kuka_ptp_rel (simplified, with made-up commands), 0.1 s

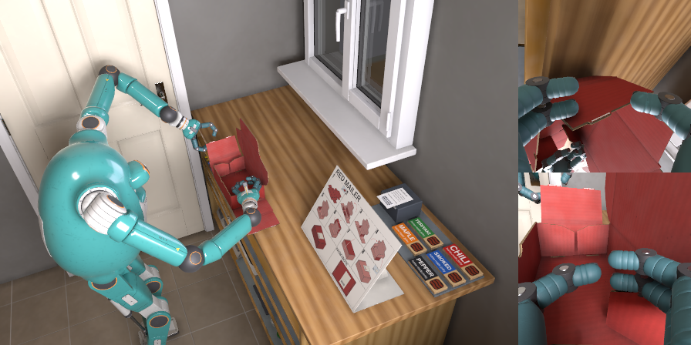R joints 46 25 -32 67 127 -48 -8, 559 28 85, 23 97 -5, 97 -22 15, 6, tips 0 -12 129, 12 11 131, -12 12 131. L joints 91 93 -103 125 38 -32 -77, 499 302 124, 68 -19 -71, 73 34 60, 45, tips 0 32 130, 12 -30 131, -12 -31 131. Torso joints 477. Base. Camera 175 -1460 1389, 22 74 -64, 93 -35 -8

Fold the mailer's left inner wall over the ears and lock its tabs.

R: GRIP(6.9)
L: PTP_REL {A1 2.16, A2 -2.68, A3 0.40, A4 -0.59, A5 3.87, A6 -2.64, A7 -1.19}
L: GRIP(44.8)
